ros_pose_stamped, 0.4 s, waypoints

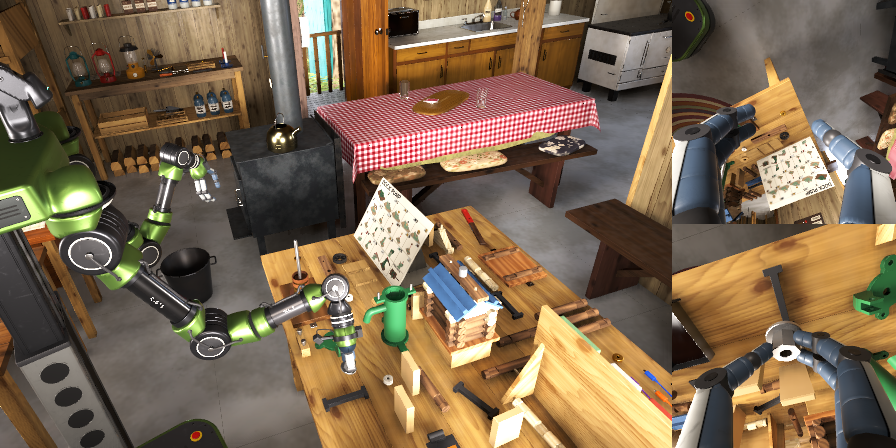R 551 -458 167, 9 2 -100, 43 90 6, 21, tips 0 -19 143, 12 18 146, -12 20 146. L 520 370 375, 29 0 -96, 69 69 21, 62, tips 0 40 145, 12 -39 146, -12 -39 147. Base. Camera 77 -1214 1190, 44 72 -54, 83 -56 -7
right_pose: {position: {x: 0.5512, y: -0.4578, z: 0.1669}, orientation: {x: 0.221, y: 0.974, z: 0.021, w: 0.040}}
right_gripper: {position: 0.0210}
right_thumb: {thumb_x: 0.0000, thumb_y: -0.0189, thumb_z: 0.1434}
right_index: {index_x: 0.0115, index_y: 0.0183, index_z: 0.1455}
right_middle: {middle_x: -0.0115, middle_y: 0.0202, middle_z: 0.1461}
left_pose: {position: {x: 0.5198, y: 0.3705, z: 0.3747}, orientation: {x: 0.388, y: 0.910, z: 0.056, w: 0.136}}
left_gripper: {position: 0.0618}
left_thumb: {thumb_x: 0.0000, thumb_y: 0.0399, thumb_z: 0.1453}
left_index: {index_x: 0.0115, index_y: -0.0392, index_z: 0.1464}
left_middle: {middle_x: -0.0115, middle_y: -0.0387, middle_z: 0.1466}
base: {forward: 0.0000, left: 0.0000, turn_left: 0.000}

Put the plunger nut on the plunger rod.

right_pose: {position: {x: 0.5895, y: -0.3323, z: 0.2266}, orientation: {x: -0.091, y: 0.988, z: 0.124, w: 0.013}}
right_gripper: {position: 0.0062}
right_thumb: {thumb_x: 0.0000, thumb_y: -0.0009, thumb_z: 0.1364}
right_index: {index_x: 0.0115, index_y: 0.0025, index_z: 0.1395}
right_middle: {middle_x: -0.0115, middle_y: 0.0014, middle_z: 0.1391}
left_pose: {position: {x: 0.5198, y: 0.3706, z: 0.3747}, orientation: {x: 0.388, y: 0.910, z: 0.055, w: 0.136}}
left_gripper: {position: 0.0626}
left_thumb: {thumb_x: 0.0000, thumb_y: 0.0402, thumb_z: 0.1453}
left_index: {index_x: 0.0115, index_y: -0.0392, index_z: 0.1462}
left_middle: {middle_x: -0.0115, middle_y: -0.0392, middle_z: 0.1465}
base: {forward: 0.0000, left: 0.0001, turn_left: 0.000}
